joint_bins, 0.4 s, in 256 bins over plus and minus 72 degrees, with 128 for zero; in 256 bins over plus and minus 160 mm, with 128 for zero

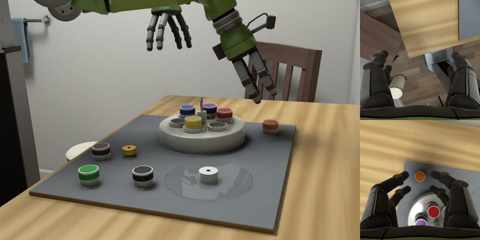R joints -24 15 38 41 15 -79 127, 660 29 107, 46 8 -88, 18 -98 0, 44, tips 18 -30 146, 18 30 147, -18 30 147, -18 -29 147. L joints 29 -37 57 100 120 159 160, 346 301 167, 11 -12 -99, -28 -96 9, 126, tips 18 74 147, 18 -74 147, -18 -74 147, -18 74 147. Torso joints 812. Base. Camera 769 -822 311, -32 90 -30, 95 33 -3

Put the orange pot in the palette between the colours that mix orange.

130 138 118 120 129 139 114 89 128 128 128 128 128 128 128 128 128 128 128 128 128 128 128 128 128 128 128 255 128 128 128 128 128 128 128 128 128 128 128 128 128 128 128 128
